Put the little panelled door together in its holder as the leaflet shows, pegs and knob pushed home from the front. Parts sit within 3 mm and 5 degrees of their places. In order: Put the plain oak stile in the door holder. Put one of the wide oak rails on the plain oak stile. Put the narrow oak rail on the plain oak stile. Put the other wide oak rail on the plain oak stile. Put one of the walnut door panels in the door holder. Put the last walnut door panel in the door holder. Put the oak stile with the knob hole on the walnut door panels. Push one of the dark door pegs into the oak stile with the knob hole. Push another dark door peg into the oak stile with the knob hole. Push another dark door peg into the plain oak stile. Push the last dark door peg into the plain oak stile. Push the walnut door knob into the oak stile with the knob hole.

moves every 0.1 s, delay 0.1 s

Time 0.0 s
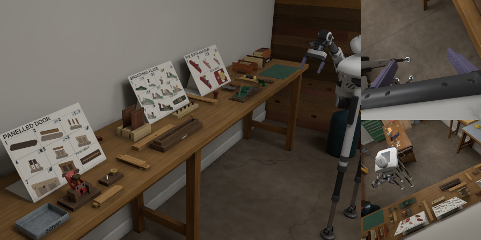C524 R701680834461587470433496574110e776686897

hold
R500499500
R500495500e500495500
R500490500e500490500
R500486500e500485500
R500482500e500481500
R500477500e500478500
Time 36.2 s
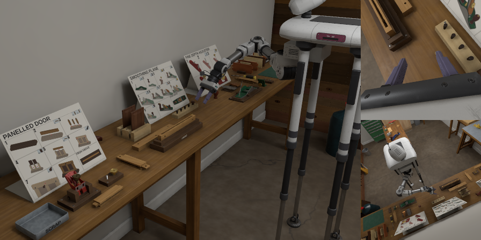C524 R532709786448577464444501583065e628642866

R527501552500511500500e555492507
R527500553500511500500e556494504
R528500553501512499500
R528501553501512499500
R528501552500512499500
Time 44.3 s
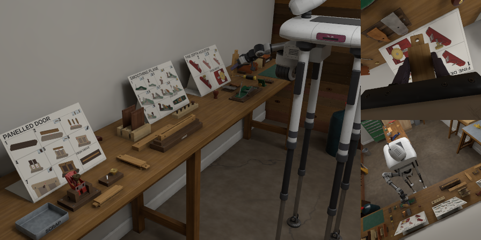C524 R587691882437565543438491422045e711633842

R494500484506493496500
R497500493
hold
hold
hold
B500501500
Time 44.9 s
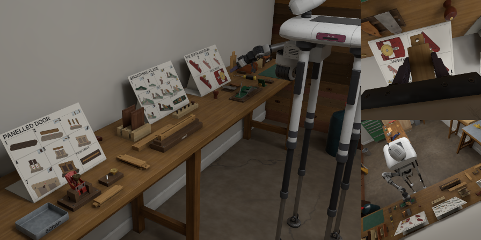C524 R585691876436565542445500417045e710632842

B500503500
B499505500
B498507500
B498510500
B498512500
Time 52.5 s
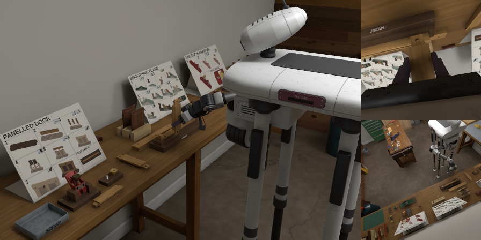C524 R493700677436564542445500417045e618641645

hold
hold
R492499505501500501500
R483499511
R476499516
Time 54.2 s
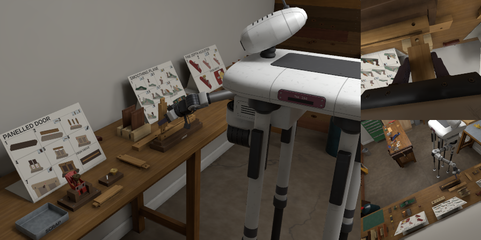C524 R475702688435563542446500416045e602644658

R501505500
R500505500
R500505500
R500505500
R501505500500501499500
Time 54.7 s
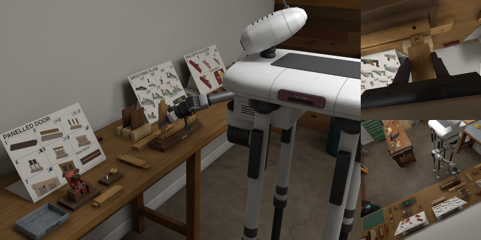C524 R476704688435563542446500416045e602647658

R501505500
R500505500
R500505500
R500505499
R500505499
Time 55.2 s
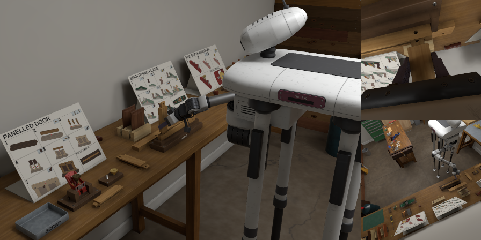C524 R476707688436563543445501416045e602649659

R500505500
R501505500
R501505500
R500506500
R500506500
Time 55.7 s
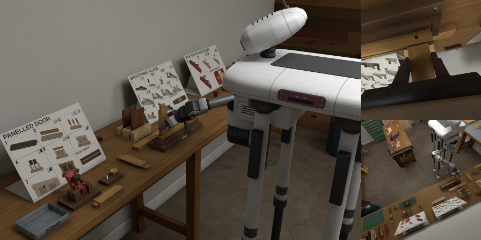C524 R476710688435563543445501416045e602652659

R501506499
hold
hold
R500501500500500500500
R500501500500500499500
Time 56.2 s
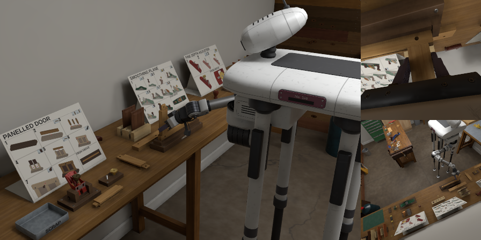C524 R476710688435562543445500416045e603653659

hold
hold
hold
hold
R500501500499500499520
hold
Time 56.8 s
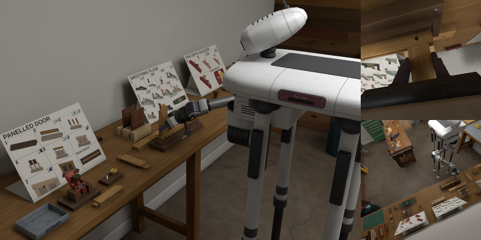C524 R476710688435563543445500416045e602652659

hold
hold
hold
hold
R501499499
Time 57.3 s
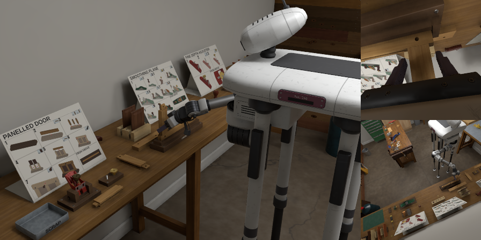C524 R476710688435563543445500416065e602651659

R508497494
R516495488
R517494482
R512494476498501500500
R499497470494504499500
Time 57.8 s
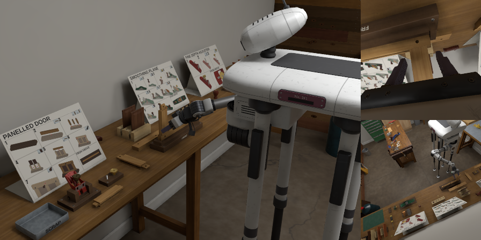C524 R482708680436564542445499417065e608649655

R487500465489508498500
R478502458484511497500
R473502454481514497500
R471503451478516496500
R472504451476517495500
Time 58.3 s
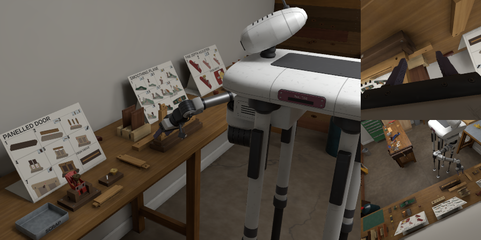C524 R472708657448579533427480434065e588649665

R474504452475517495500
R475504454475518496500
R475504455475518496500
R476505456475517496500e458521505
R476506457475517496500e461522502
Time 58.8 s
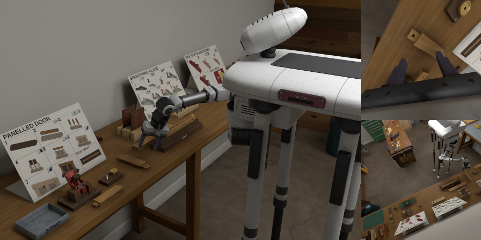C524 R459711632464593507409467475065e561655670

R476507457475518496500e464522500
R475507456475518496500e466524498
R474508455475517496500e468527496
R473509454475517496500e470530494
R473510453476518496500
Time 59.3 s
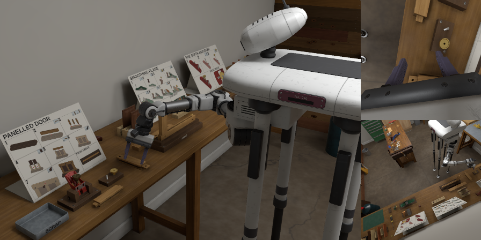C524 R446715608470592473405476521065e542669668

R471511452477517496500
R470510453478516497500
R473509457482513498500
R477508463486510499500
R482507472490507499500
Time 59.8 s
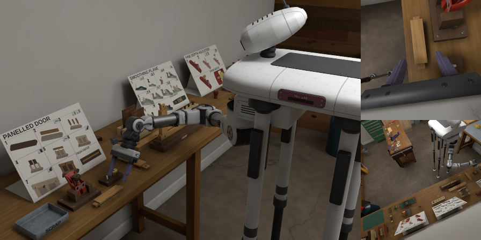C524 R432720583466580449414496551065e528682662

R488505481494505500500
R494502490
hold
R500500501500500500500
R500500501
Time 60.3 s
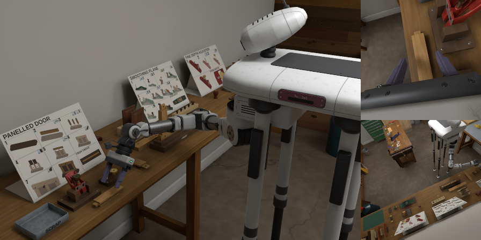C524 R429721578465577447417500555065e525685660

R500501500500500500491
R499509498500499500500
R498518496
R497521495
R497519495
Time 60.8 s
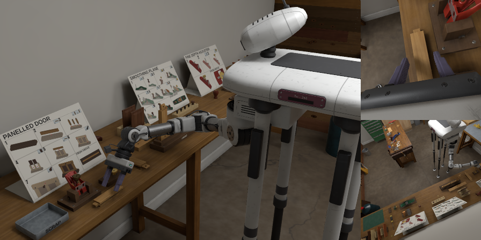C524 R428727577465577446416500554056e524688658

R497516495
R497514496
R498509497
hold
R500500500
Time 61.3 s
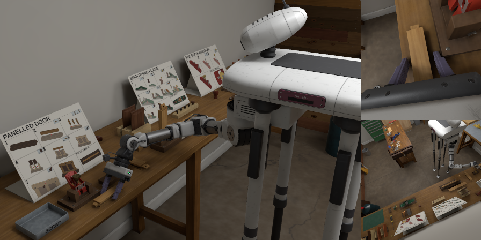C524 R427733575465577446416500554056e523691657

hold
R500500500500499500460
R500500500500499500460
R500500500500500500460
R500500500500500500460
R500500500500500500463
hold
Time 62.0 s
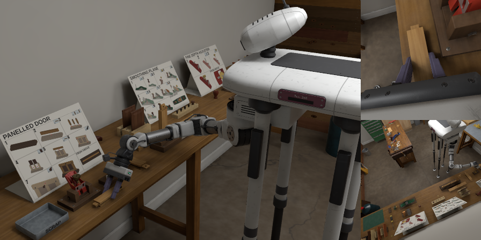C524 R427733575465577446416500554035e523691657

R500498500
R501489501
R502479502e501494503
R505476507500500501500
R509477514501499502500
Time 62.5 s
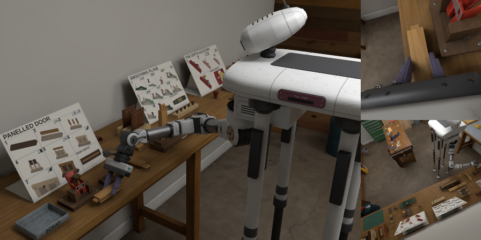C524 R428726576465577446416499554035e524688658

R516482524504498505500
R522487532507496508500
R527490539509495511500
R529490545511494514500
R530490547514493515500
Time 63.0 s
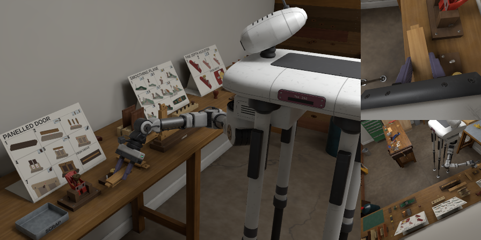C524 R439718595454576454414477546035e545685666

R531489548516492515500
R531489548519492515500
R530489548521492514500
R531490548523491513500
R531489548524490512500
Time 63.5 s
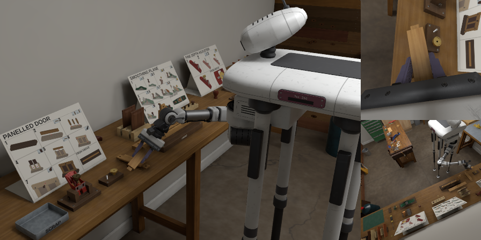C524 R456712621438574473421441518035e577680666

R531489548526491511500
R531489549528491509500
R532489549529490506500e546487482
R532489549529491503500
R533489548529491501500
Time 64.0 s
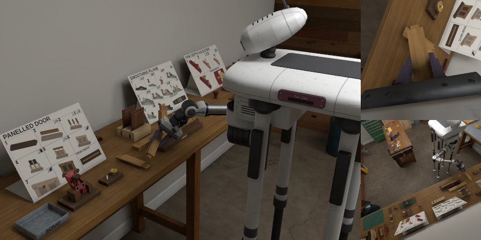C524 R472706648429570499433432470035e604673658

R533488548529491500500
R533488549528491498500
R533488549527492496500
R534488548526493494500
R534488548524493493500
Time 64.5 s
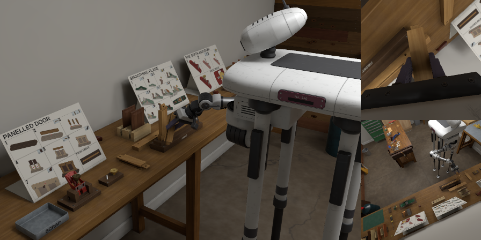C524 R489700675430567524439461431035e620662647

R534488547521493493500
R533489547519494492500
R530490542516496493500
R526491536513497495500
R520493528509498496500
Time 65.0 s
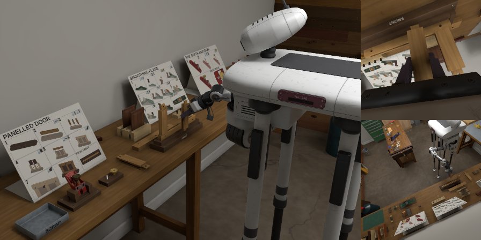C524 R505695699434564539444494417035e627654639

R514495519505498497500
R507497510503499499500
hold
hold
hold
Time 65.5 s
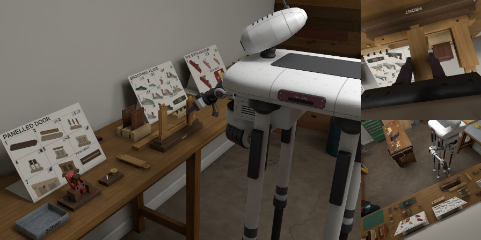C524 R509693704435563542446500416035e628653638

hold
R492501505
R484501511
R478501515
R476501517501501500500
R478501515
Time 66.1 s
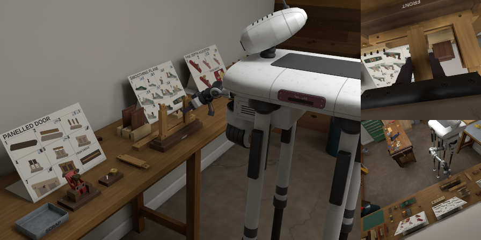C524 R502694709435564542446500416035e620653646

R482502512
R487504510
R490504508
R494503504
hold
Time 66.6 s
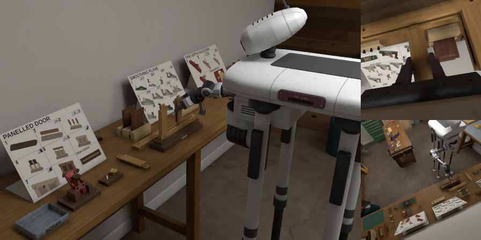C524 R493696715435563543445500416035e614654652

R500499500
R500499500
hold
R500501500
R501502500
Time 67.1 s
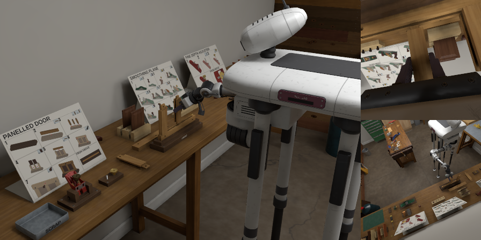C524 R493696715435563543445500416035e613654652

R501504500
R500505500
R500505500
R500505500
R501506500
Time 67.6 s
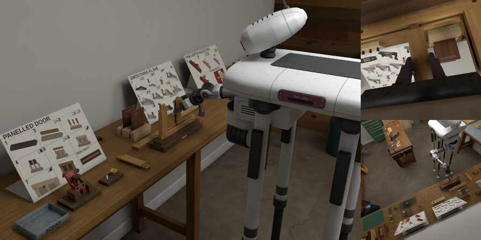C524 R493698715435563543445500416035e614656652

R501506500
R501505500
R500505500
R500505500
R500505500
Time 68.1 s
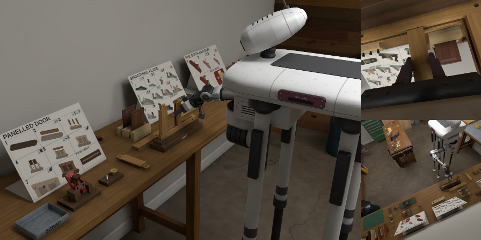C524 R493701715435563543445500416035e614657652

hold
R500505500500500499500
hold
hold
R500501500500500500500
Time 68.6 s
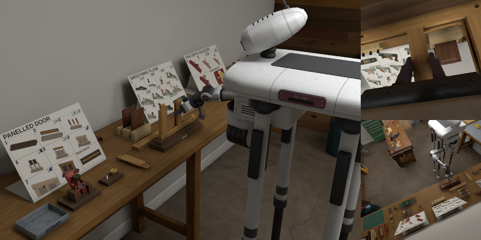C524 R493701715435562543445500416035e614658652

hold
hold
hold
R500500500
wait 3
R500500500500500500540
hold
hold
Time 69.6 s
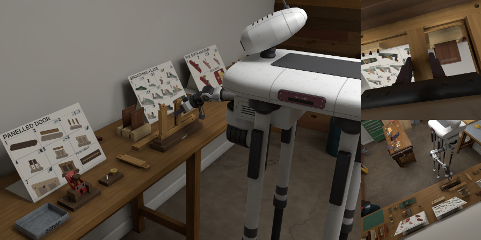C524 R493701715435562543445500416035e614658652

hold
hold
hold
hold
R505500496500500499500
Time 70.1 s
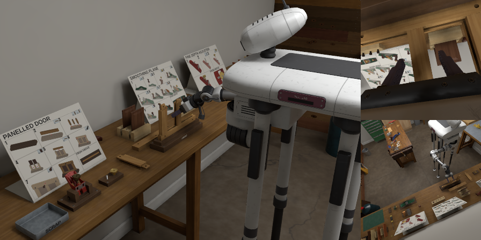C524 R493701715435562543445500416075e614658652

R514500490
R518497483499500499500
R516493478498500498500
R506492470495501496500
R494492462491501493500
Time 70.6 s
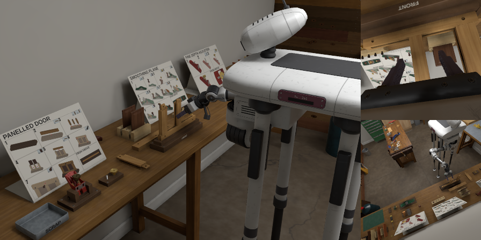C524 R500698705437566541445500417075e621653646

R485492454486501489500
R480491448481502486500
R476493445479503482500
R473497445478502479500
R471502448477500477500e434485531
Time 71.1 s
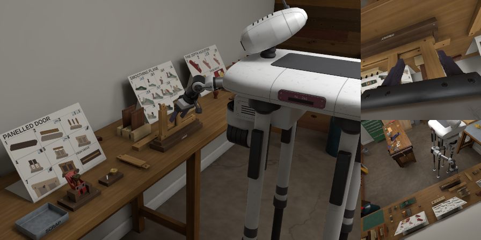C524 R491695677462591518440490421075e602633654

R468507452477499475500e426501533
R465513458479498474500e416505529
R463518463481498474500
R461522468483497474500
R460525473484495474500e406519502
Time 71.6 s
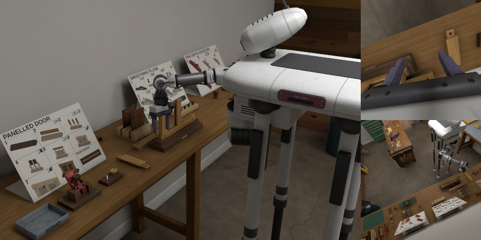C524 R473703656511598482437493423075e557636667

R459526476486495476500e408522492
R459527477488495479500e413530484
R461525479490495483500e422531477
R464523481492495487500e434531473
R471519485495496491500
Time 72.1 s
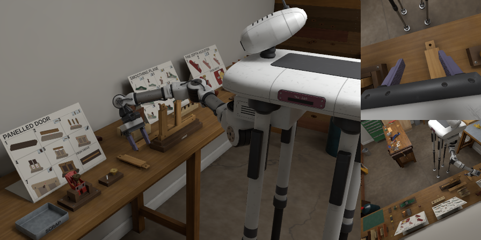C524 R452717643548581466443499418075e513652656

R479515490497498494500
R488508495499499497500
R495503498
hold
hold
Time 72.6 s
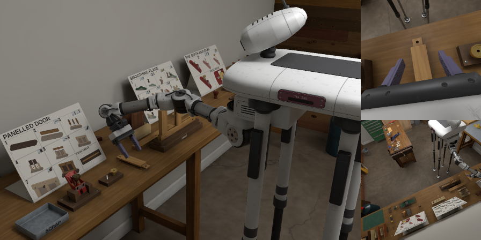C524 R446721640554576465445500416075e503657650

R505511500
R509522500500499501500
R510525499
R509522498
R507520498
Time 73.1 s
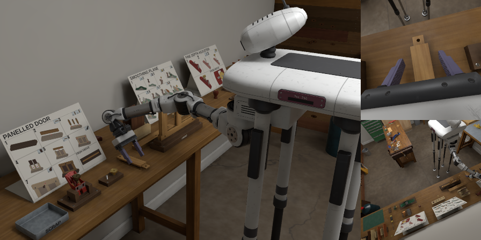C524 R450730640554577465446500416075e506661653

R506517497
R503510498
hold
hold
R500501500500500500460
R500501500500500500460
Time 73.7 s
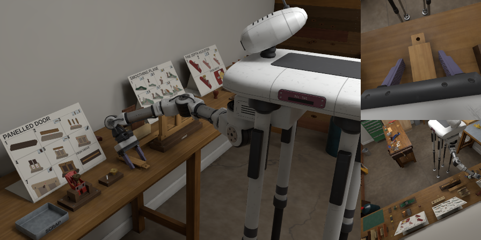C524 R452735639554577465446500416075e507664653

R500501500500500500460
R500501499500500500460
R500501499500500500460
R500501500500500500460
R500501500500500500490
R500501500500500500490
R501496500500500500490
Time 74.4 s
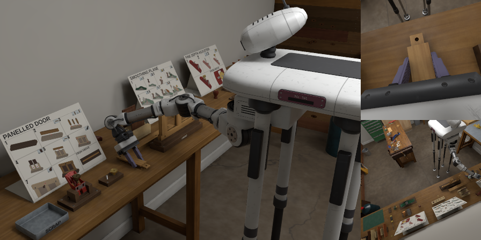C524 R452735639554577465446500416045e507664653

R501486500
R502476501500500501500
R505472504501500502500
R511473508505500506500
R516473514509500513500e541463519
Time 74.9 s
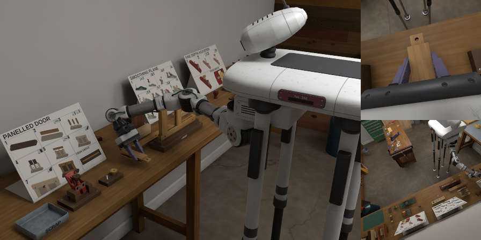C524 R454724641550580468446501416045e513655657

R520474518513500519500
R521475520515500522500
R520477520516501524500
R520479520517501525500
R520481520517500525500e571489505
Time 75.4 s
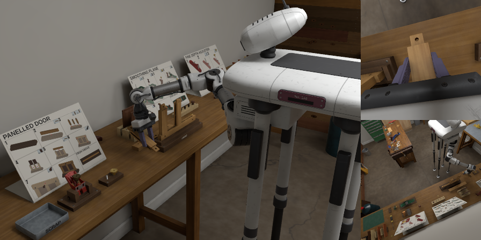C524 R465711652511599493445500416045e547635665

R520483521517500524500e570498501
R521486523517500524500e570498495
R522487523517500524500
R524488523517500525500
R527491524517500525500
